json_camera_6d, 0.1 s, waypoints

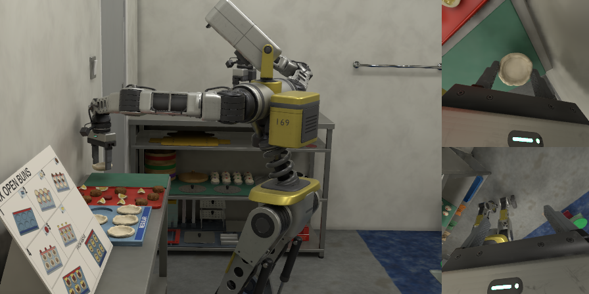R 91 -191 2281, -3 98 21, 52 -16 84, 110. L -426 62 2066, -3 98 21, -72 -16 67, 65. Camera 1429, 3 -98 -21
{"right": {"position": [0.091, -0.191, 2.281], "rotation": [-0.851, -0.133, 0.508, 0.524, -0.164, 0.836], "gripper": 0.110}, "left": {"position": [-0.426, 0.062, 2.066], "rotation": [-0.690, 0.137, -0.711, -0.724, -0.165, 0.670], "gripper": 0.065}}

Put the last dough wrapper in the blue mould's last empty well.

{"right": {"position": [0.091, -0.191, 2.280], "rotation": [-0.856, -0.131, 0.501, 0.517, -0.168, 0.840], "gripper": 0.110}, "left": {"position": [-0.407, 0.084, 1.963], "rotation": [-0.684, 0.134, -0.717, -0.729, -0.163, 0.664], "gripper": 0.064}}
